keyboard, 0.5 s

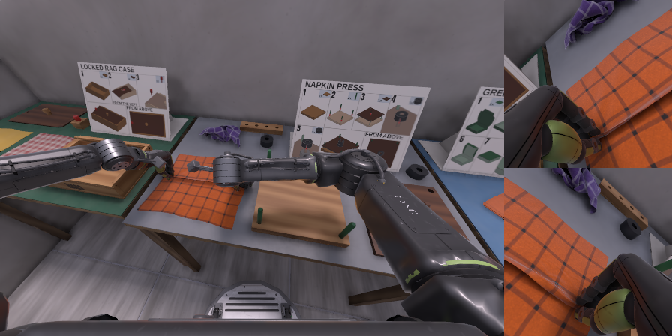R -47 485 356, 0 100 0, 21 0 98, 0, tips 15 35 125, 21 50 126, 4 50 126, -12 47 122, -28 49 109. L -310 485 406, 0 100 0, -19 0 -98, 0, tips 15 -35 126, 22 -50 125, 4 -48 126, -12 -47 121, -28 -49 109. Base. Head 0 48. Camera 501, 0 74 67, 100 0 0

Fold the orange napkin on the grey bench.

R> r30 w8 thumb 1 6 -2 index -1 -4 -2 middle 0 -2 -1 L> d2 r31 w7 thumb 0 -10 -4 index -1 5 -2 middle 0 3 -1
